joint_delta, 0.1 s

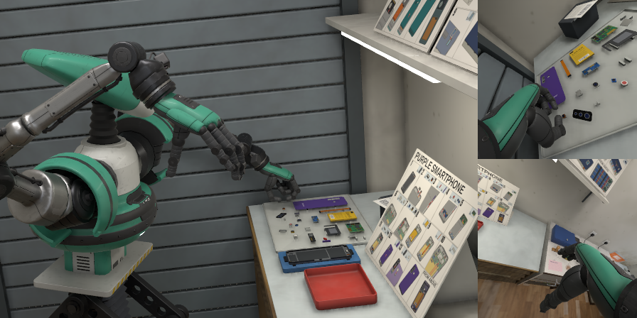R joints 20 118 21 94 -65 83 -167, 414 -413 1301, 0 0 -100, 100 0 0, 96, tips 15 -12 123, 21 106 124, 4 106 125, -13 107 122, -28 104 102. L joints 78 120 -97 109 79 -30 20, 315 605 881, 1 0 -100, -92 -38 -1, 4, tips 18 -33 106, 18 -61 108, 7 -43 75, -10 -40 66, -21 -39 60. Torso joints 255. Base. Camera 797 -1554 1650, -26 93 -27, 96 25 -9

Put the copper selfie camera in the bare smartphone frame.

L497488481481528526453501t500500500i501500500m500500499r500500500l501500500 B500500500
